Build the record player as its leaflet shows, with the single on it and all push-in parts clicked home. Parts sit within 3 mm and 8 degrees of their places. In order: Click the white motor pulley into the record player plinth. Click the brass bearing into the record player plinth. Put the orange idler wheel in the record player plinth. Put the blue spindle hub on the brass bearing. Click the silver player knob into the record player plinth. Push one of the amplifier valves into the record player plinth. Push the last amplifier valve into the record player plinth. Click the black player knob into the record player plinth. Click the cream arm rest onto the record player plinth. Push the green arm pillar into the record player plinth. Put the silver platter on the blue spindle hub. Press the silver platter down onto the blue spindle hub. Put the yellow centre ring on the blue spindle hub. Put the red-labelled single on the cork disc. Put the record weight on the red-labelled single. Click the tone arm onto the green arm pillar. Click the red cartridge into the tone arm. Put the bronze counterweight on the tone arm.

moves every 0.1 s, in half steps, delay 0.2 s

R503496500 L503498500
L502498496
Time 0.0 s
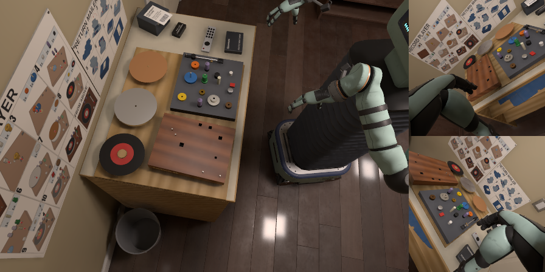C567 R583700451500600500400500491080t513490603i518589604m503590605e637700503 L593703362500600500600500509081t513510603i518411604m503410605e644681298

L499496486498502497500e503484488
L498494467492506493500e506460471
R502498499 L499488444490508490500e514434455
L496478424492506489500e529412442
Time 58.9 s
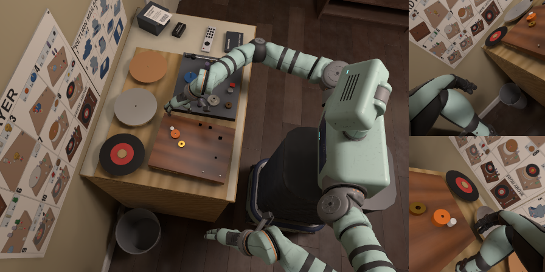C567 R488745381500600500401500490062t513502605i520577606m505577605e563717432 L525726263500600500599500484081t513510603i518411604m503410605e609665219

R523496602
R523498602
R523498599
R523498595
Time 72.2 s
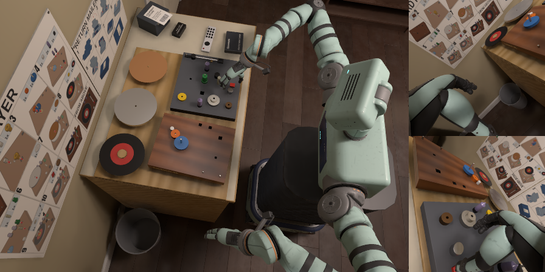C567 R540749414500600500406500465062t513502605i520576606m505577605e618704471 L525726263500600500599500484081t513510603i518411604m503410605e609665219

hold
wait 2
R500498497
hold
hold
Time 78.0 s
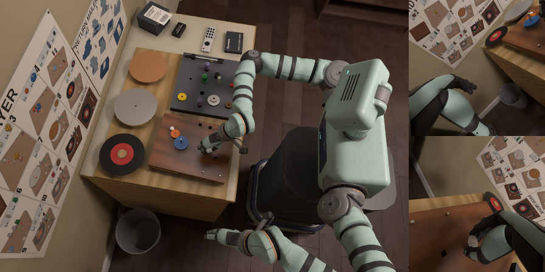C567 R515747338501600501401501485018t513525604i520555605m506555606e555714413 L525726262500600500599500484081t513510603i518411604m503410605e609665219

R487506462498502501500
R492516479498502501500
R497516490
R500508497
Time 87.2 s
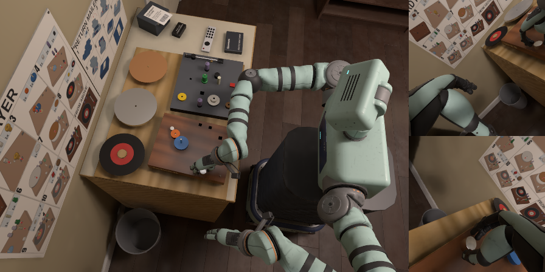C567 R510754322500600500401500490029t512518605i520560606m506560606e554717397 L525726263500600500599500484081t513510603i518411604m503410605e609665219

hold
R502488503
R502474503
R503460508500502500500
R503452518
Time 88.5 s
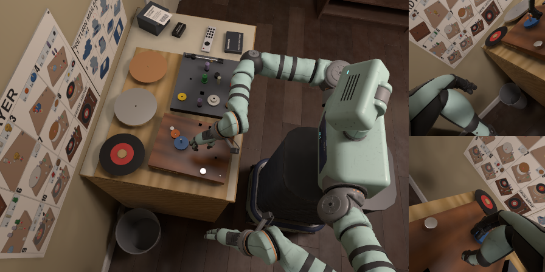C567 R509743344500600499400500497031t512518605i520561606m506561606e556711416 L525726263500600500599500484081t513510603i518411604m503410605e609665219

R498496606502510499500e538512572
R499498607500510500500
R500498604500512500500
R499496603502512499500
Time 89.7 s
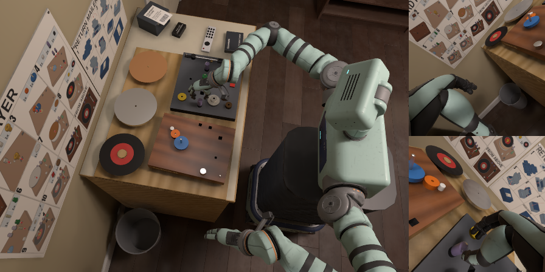C567 R507746397500600500401500516031t512518605i520561606m506561606e577715451 L525726263500600500599500484081t513510603i518411604m503410605e609665219

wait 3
R502498499
hold
hold
R503496500
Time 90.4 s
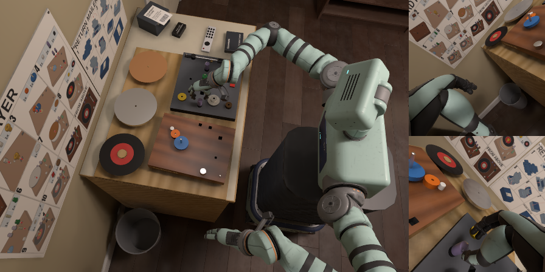C567 R507746397500600500401500516031t512518605i520561606m506561606e577715451 L525726263500600500599500484081t513510603i518411604m503410605e609665219

R503498500
R504512502
R504526502
R503532500
R503534500
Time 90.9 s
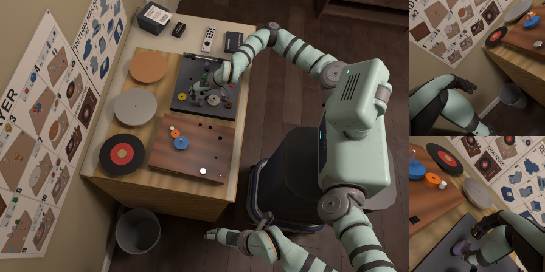C567 R507749397500600500401500516031t512518605i520561606m506561606e577716451 L525726263500600500599500484081t513510603i518411604m503410605e609665219

R503530500
R503524500
R503512500
hold
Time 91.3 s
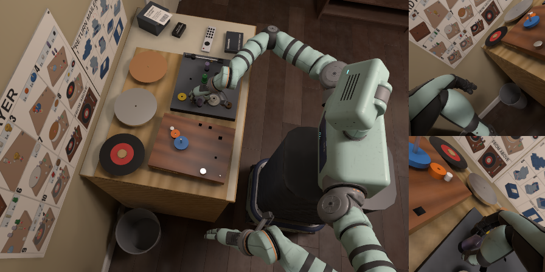C567 R507756397500600500401500516031t512518605i520561606m506561606e578720451 L525726263500600500599500484081t513510603i518411604m503410605e609665219

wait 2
Rt500507500i500494500m500494500
hold
Ri500494500m500494500
Rt500505500i500493500m500494500
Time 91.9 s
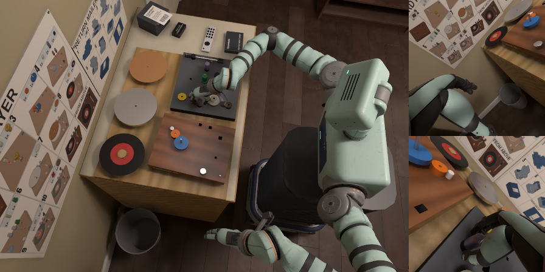C567 R507757397500600500401500516029t512519605i520560606m506560606e578721451 L525726263500600500599500484081t513510603i518411604m503410605e609665219

Rt500505500i500494500m500494500
Rt500501500i500493500m500494500
Rt501506498i499497498m499498498
Rt502514495i499495497m499495497
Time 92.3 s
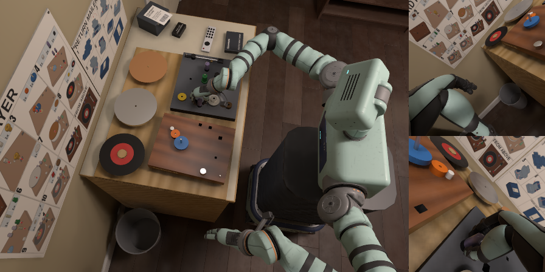C567 R507757397500600500401500516016t512524605i520553606m506553606e578721451 L525726263500600500599500484081t513510603i518411604m503410605e609665219

Rt503522492i498493496m499493495
Ri498491497
R501488502t502519493i498490497m500491496
R501474502
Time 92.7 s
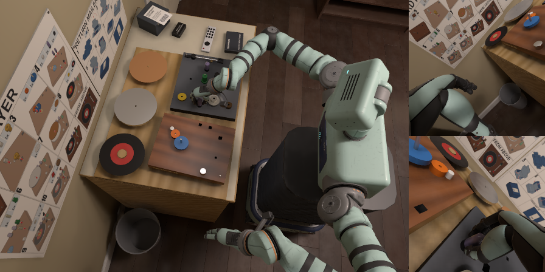C567 R507757397500600500401500516013t513526604i520552605m505552605e578721451 L525726263500600500599500484081t513510603i518411604m503410605e609665219

R503458498t501518494
R501444492500498500500
R501446477500494500500
R502460459500488500500
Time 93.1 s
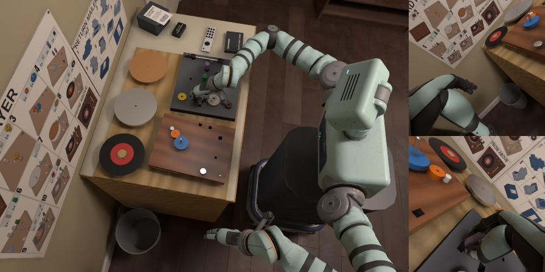C567 R507753397500600500401500516013t513527604i520552605m506552605e578718451 L525726263500600500599500484081t513510603i518411604m503410605e609665219

R503476440500480500500
R504490425500476500500
R504500425500478500500
R503504436500480500500
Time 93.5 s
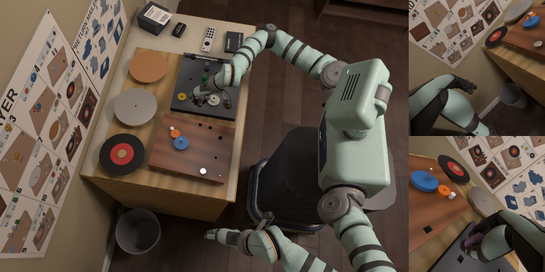C567 R507744388500600500400500506013t512527604i520552605m506552605e573714447 L525726263500600500599500484081t513510603i518411604m503410605e609665219

R503512453499486498500
R503524473497492500500
R503524488498496501500
R503512498
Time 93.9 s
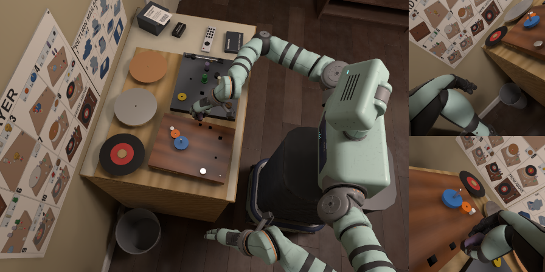C567 R508746374501600500400501492013t512527604i520552605m506552605e567716439 L525726263500600500599500484081t513510603i518411604m503410605e609665219

hold
hold
hold
R503502500
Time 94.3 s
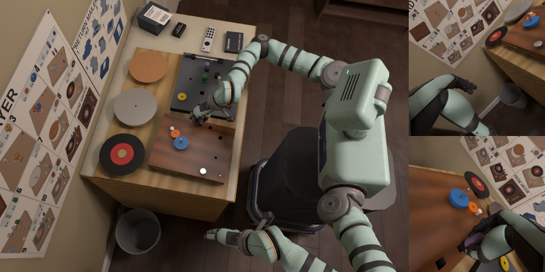C567 R508750372500600500400500490013t512527604i520552605m506552605e567719439 L525726263500600500599500484081t513510603i518411604m503410605e609665219

R503508500
R503510500
R503508500
hold
hold
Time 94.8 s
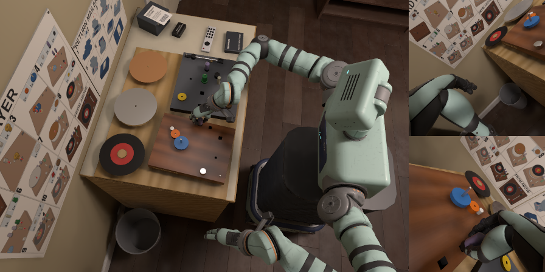C567 R508751372500600500400500490013t512527604i520552605m506552605e568720439 L525726263500600500599500484081t513510603i518411604m503410605e609665219

hold
R501510502
R503518500
R503520500
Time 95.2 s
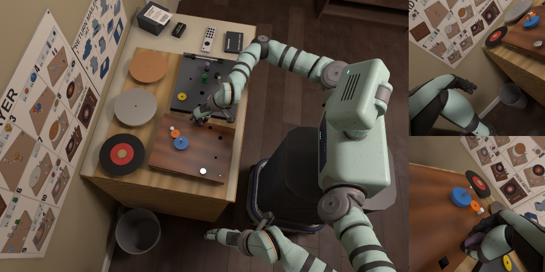C567 R508752372500600500400500490013t512527604i520552605m506552605e568720439 L525726263500600500599500484081t513510603i518411604m503410605e609665219

R501522502
R501518502
hold
hold
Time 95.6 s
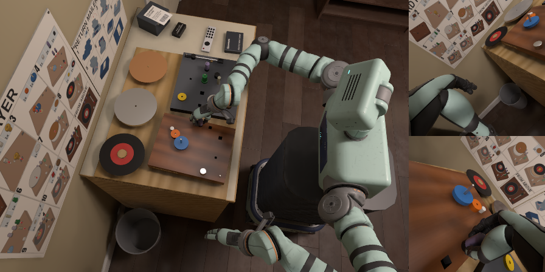C567 R508754372500600500400500490012t511526604i520551605m506552605e568722439 L526726263500600500599500484081t513510603i518411604m503410605e608665218

hold
R501510502
R503506500
hold
R501506502
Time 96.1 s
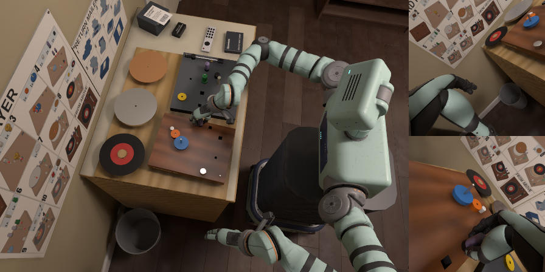C567 R508754372500600500400500490012t511526604i520550605m506552604e568722439 L525726263500600500599500484081t513510603i518411604m503410605e608665218

hold
hold
R503502500t503517494i499493497m499493497
R503498500t503514496i499494498m499494498
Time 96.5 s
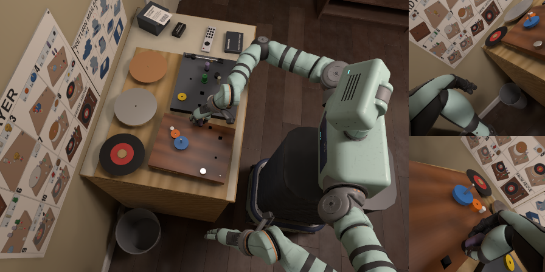C567 R508754372500600500400500490012t511526604i520550605m506552604e568722439 L525726263500600500599500484081t513510603i518411604m503410605e608665218

R501494502t502511497i499495499m499495499
R501490502t502509497i499496499m500496499
Rt501508498i499497499m500497499
Rt501507498
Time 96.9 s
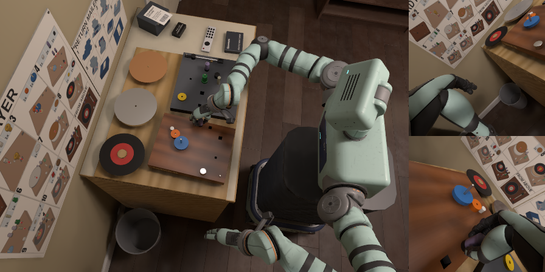C567 R508753372501600500400501490013t512525605i520551605m505552605e568721439 L525726263500600500599500484081t513510603i518411604m503410605e609665219

Rm500498499
Rt501506498i499497499
R503494500t501505499i499498499
Rt500502500i500499500m500499500
Rt500499500i500501500m500501500
Rt500499500
Rt500498500i500502500m500502500
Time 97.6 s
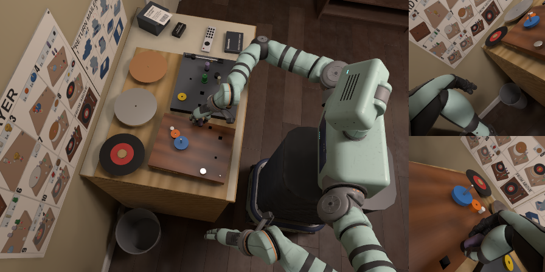C567 R508753372500600500400500490016t511524605i520552605m505553605e568721439 L525726263500600500599500484081t513510603i518411604m503410605e609665219

Rt500498500i500503500m500502500
Rt500495500i500506500m500506500
Rt501495500i500506500
Rt501497500
hold
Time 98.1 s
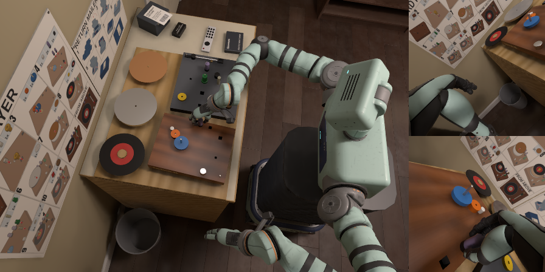C567 R508753372500600500400500490022t511521605i520556605m505556605e568721439 L525726263500600500599500484081t513510603i518411604m503410605e609665219

hold
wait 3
R503494500
R503480500
R502464503
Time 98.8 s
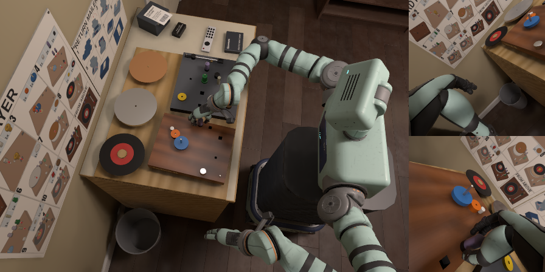C567 R508753372500600500400500490029t512518605i520560605m505560605e568721439 L525726263500600500599500484081t513510603i518411604m503410605e609665219

R502450506500498500500
R504442512
R505450531500498500500
R508464551500494500500e524494532
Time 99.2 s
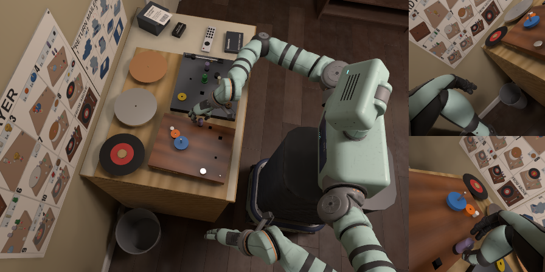C567 R508745373500600500401500489029t512518605i520560605m505560605e567717439 L525726263500600500599500484081t513510603i518411604m503410605e609665219

R510480572500492500500
R511492586500492500500
R513498599500490500500
R516498607500488500500
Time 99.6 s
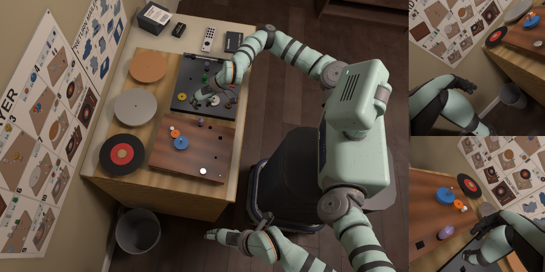C567 R509738385500600500401500485029t512518605i520560605m505560605e572714446 L525726263500600500599500484081t513510603i518411604m503410605e609665219

R515498608500488500500
R513498609500490500500
R513498609500490500500
R515498608502488499500
